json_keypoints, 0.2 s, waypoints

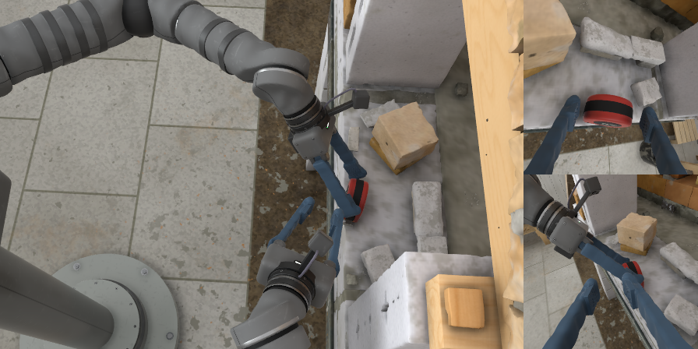R 649 46 1136, 35 79 -50, 91 -40 0, 32. L 717 119 1055, 52 -50 -69, -26 -87 42, 84. Camera 547 -218 1934, 1 39 -92, 100 -1 0
{"right": {"points": [606.7, -49.2, 1196.0, 624.7, 56.6, 1136.2, 672.7, 35.4, 1136.1]}, "left": {"points": [654.7, 178.8, 1138.2, 703.9, 74.1, 1077.1, 731.0, 164.3, 1032.9]}}

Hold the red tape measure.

{"right": {"points": [606.7, -49.3, 1196.1, 624.6, 56.5, 1136.3, 672.6, 35.3, 1136.3]}, "left": {"points": [658.6, 174.1, 1127.9, 708.7, 69.8, 1067.0, 735.5, 160.1, 1023.0]}}
